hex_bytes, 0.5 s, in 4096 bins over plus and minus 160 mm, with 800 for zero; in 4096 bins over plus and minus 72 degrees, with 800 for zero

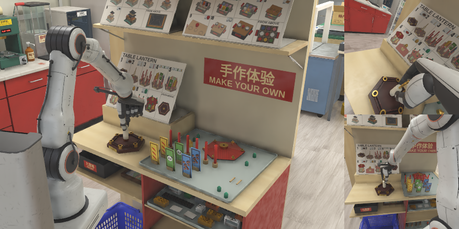R -218 721 1563, -7 100 1, 22 1 97, 9, tips 21 45 176, 23 86 178, 9 64 89, -14 60 80, -31 59 73. Base. Camera 831, 0 39 92, 100 0 0

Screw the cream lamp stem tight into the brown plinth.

7FB7F68007ED7FC97BFFF800800800800800800800800800800800800800800800800800800
